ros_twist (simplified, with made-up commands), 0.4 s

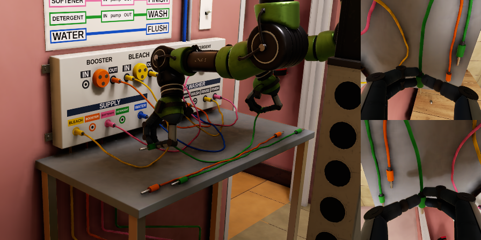R 337 -274 74, 23 -26 -94, 94 31 14, 4, tips 0 -9 125, 12 12 130, -12 13 131. L 325 270 79, 23 22 -95, -96 20 -18, 4, tips 0 9 125, 12 -11 130, -12 -13 131. Base. Camera -532 1157 530, 63 -72 -29, -75 -66 4

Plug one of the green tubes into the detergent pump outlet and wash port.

right_twist: {linear: {x: 0.081, y: 0.023, z: 0.085}, angular: {x: -0.01, y: 0.03, z: 0.61}}
right_gripper: {position: 0.000}
right_thumb: {thumb_x: 0.000, thumb_y: 0.000, thumb_z: 0.000}
right_index: {index_x: 0.000, index_y: 0.000, index_z: 0.000}
right_middle: {middle_x: 0.000, middle_y: 0.000, middle_z: 0.000}
left_twist: {linear: {x: 0.063, y: -0.122, z: 0.097}, angular: {x: -0.16, y: -0.14, z: -0.66}}
left_gripper: {position: 0.000}
left_thumb: {thumb_x: 0.000, thumb_y: 0.002, thumb_z: 0.003}
left_index: {index_x: 0.000, index_y: -0.005, index_z: 0.003}
left_middle: {middle_x: 0.000, middle_y: -0.005, middle_z: 0.003}
cmd_vel: {linear: {x: 0.000, y: 0.000}, angular: {z: 0.000}}
